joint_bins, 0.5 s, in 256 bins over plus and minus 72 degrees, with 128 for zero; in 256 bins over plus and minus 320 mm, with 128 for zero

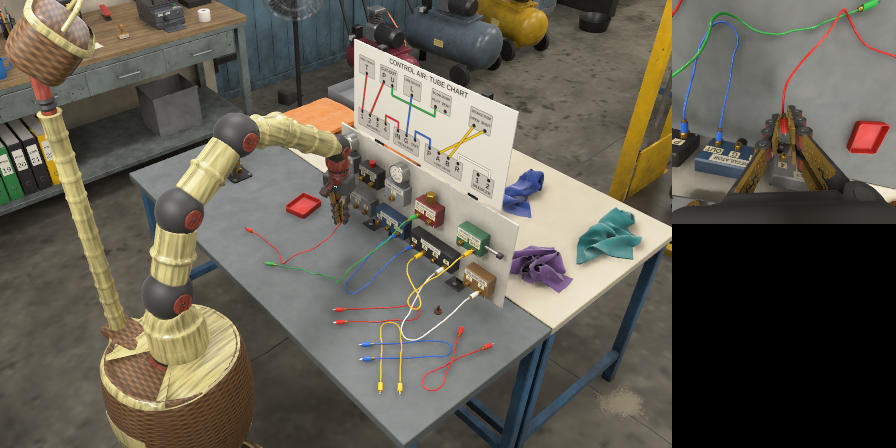R joints 3 20 27 77 2 50 -12, 696 -30 149, 9 1 -100, -13 99 0, 11. Torso joints 169. Base. Camera -584 -1046 1394, 61 50 -61, 62 -78 -2

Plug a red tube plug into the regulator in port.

132 148 124 110 125 130 156 1 128 128 128 128
